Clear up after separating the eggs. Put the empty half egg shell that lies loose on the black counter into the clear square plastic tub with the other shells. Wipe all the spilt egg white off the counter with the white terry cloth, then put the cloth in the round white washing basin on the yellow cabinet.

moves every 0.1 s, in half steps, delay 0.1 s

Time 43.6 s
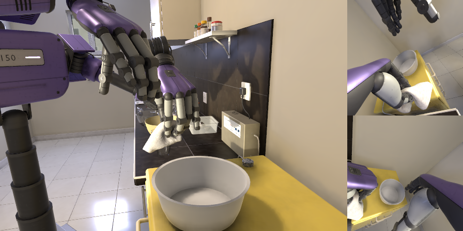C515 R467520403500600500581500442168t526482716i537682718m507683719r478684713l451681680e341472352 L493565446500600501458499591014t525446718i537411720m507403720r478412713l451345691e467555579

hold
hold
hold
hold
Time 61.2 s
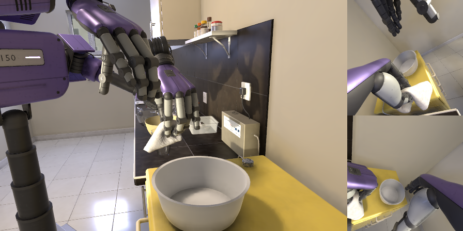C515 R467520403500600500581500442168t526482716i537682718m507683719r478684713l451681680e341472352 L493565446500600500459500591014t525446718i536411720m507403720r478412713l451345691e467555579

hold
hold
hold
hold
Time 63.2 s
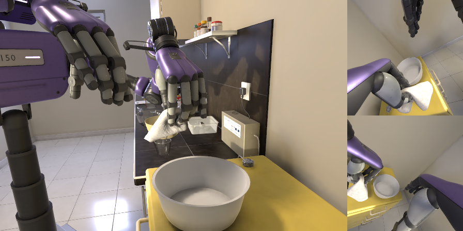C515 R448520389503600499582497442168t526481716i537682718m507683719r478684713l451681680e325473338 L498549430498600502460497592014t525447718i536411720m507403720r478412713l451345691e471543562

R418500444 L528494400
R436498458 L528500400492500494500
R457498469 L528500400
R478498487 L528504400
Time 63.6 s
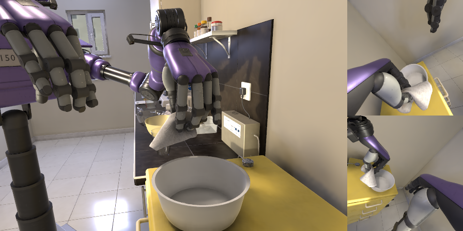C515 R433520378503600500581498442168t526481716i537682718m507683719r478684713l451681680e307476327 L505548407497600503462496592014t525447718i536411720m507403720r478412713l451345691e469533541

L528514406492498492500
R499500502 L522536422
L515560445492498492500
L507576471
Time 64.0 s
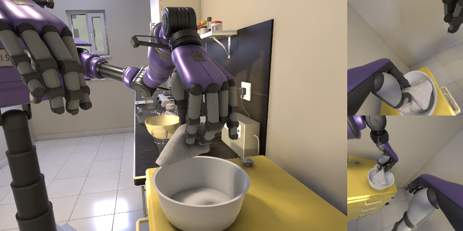C515 R431521377500600500581500442168t526481716i537682718m507683719r478684713l451681680e306476326 L511554388497600504463496593014t525447718i536411720m507403720r478412713l451345691e463525523

L502582491
L499584502
L497584505
L497582505
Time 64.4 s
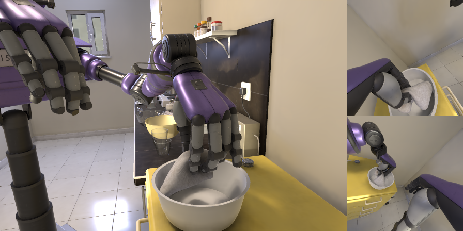C515 R431520377500600500582500442168t526481716i537682718m507683719r478684713l451681680e306476326 L512571385500600501462499592014t525446718i536411720m507403720r478412713l451345691e460534523

L497578503
L497564503
L497544503l501501500e488506486
L496518501t503481494i500505497m500501498r500494500l499502501
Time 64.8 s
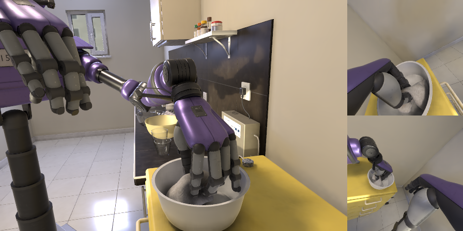C515 R431521377500600500581500442168t526481716i537682718m507683719r478684713l451681680e306475326 L512588385500600500462500592014t525446718i536411720m507403720r478412713l451345691e458544526

L497502503t501499499i500484501m500486500r497472504l500513502
R497498503 Lt501511500i500470499m500485498r498473501l501525500
L499498502t500515501i499473499m500482499r500483499l502519499
Lt500513500i500480498m500484499r501494499l500508499
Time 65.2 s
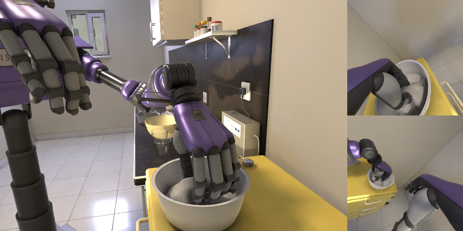C515 R431520377500600500581500442168t526481716i537682718m507683719r478684713l451681680e306475326 L512589385500600500462500592039t526453717i537388720m507387719r476386715l451366693e458545528

Lt500505500i500494500m500491501r501495499l500502499
Lt501500500m500498501r501493499l500504499
Lt500498500m500502500
Li500501500m500502500
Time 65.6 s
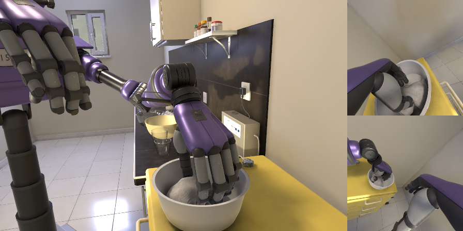C515 R431520377500600500581500442168t526481716i537682718m507683719r478684713l451681680e306475326 L512589385500600500462500592058t526460718i537377719m507376719r478378713l451372691e458545528

hold
hold
hold
hold
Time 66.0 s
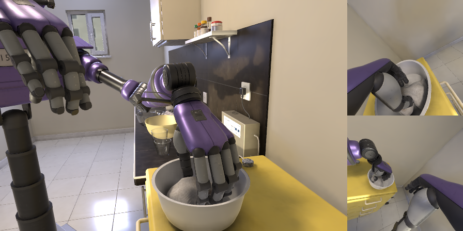C515 R431520377500600500581500442168t526481716i537682718m507683719r478684713l451681680e306475326 L512589385500600500462500592056t526459717i537377719m507377719r478377713l451373691e458545528

R495496503
hold
R497496505
hold
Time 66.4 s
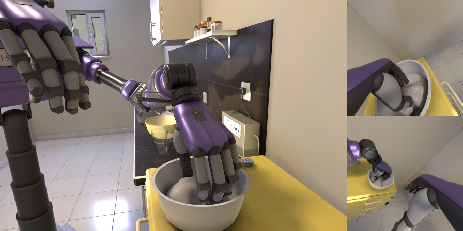C515 R431520377500600500581500442168t526481716i537682718m507683719r478684713l451681680e306475326 L512589385500600500462500592056t526459717i537377719m507377719r478377713l451373691e458545528

hold
hold
L498480500t500505500i500495500m500494500r500494500l500495500
L498460500t500510500i500490500m500490500r500490500l500490500
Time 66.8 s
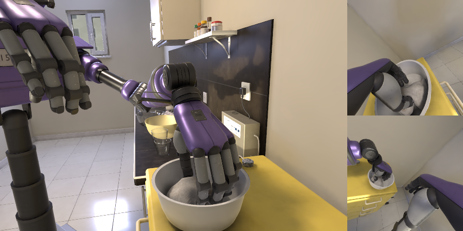C515 R431520377500600500581500442168t526481716i537682718m507683719r478684713l451681680e306475326 L512589385500600500462500592056t526459717i537377719m507377719r478376713l451373691e458545528

L497434503
L497418503
L498406500
L497404503
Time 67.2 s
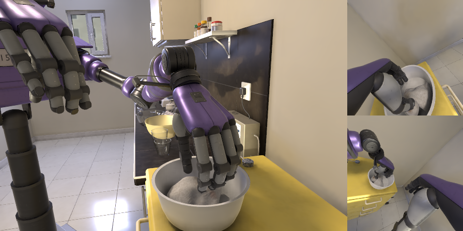C515 R431520377500600500581500442168t526481716i537682718m507683719r478684713l451681680e306475326 L512575385500600499461501592075t526468717i537367719m507367719r478367713l451363691e460540526

L494406516
L489410532
L489422546
L488438552e516472513
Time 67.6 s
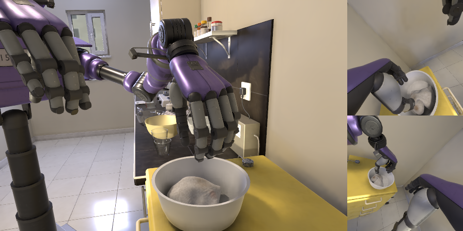C515 R431520377500600500582500442168t526481716i537682718m507683719r478684713l451681680e306475326 L511555389501600499461501592075t526469717i537367719m507367719r478367713l451363691e463532526

L488458544
R498498500 L493474531
L495488514
hold
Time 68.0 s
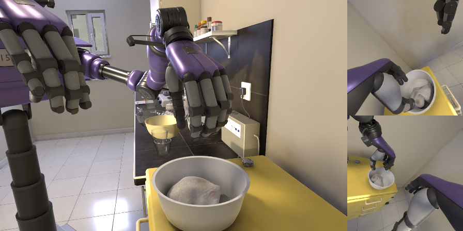C515 R431520377500600500582500442168t526481716i537682718m507683719r478684713l451681680e306475326 L509547398501600498461502592076t526469717i537367719m507367719r478367713l451363691e466531534

L498498500
hold
hold
hold
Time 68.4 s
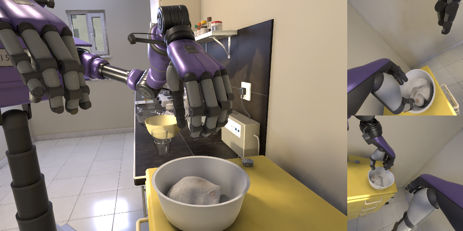C515 R431520377500600500581500442168t526481716i537682718m507683719r478684713l451681680e306475326 L509547398500600500462500592076t526469717i537367719m507367719r478367713l451363691e466529532

hold
hold
hold
hold
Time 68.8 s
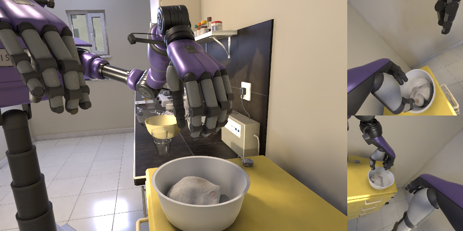C515 R431520377500600500581500442168t526481716i537682718m507683719r478684713l451681680e306475326 L509547398500600500462500592076t526469717i537367719m507367719r478367713l451363691e466529533

hold
hold
hold
hold
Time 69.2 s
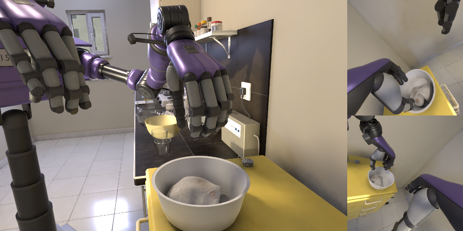C515 R431520377500600500581500442168t526481716i537682718m507683719r478684713l451681680e306475326 L509547398500600500462500592076t526469717i537367719m507367719r478367713l451363691e466529533

hold
hold
hold
hold
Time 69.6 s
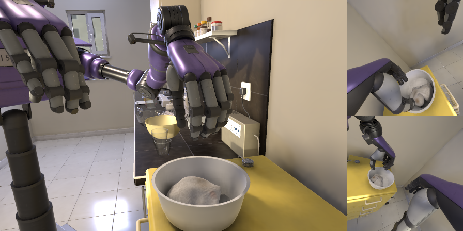C515 R431520377500600500581500442168t526481716i537682718m507683719r478684713l451681680e306475326 L509547398500600500462500592076t526469717i537367719m507367719r478367713l451363691e466529533

done
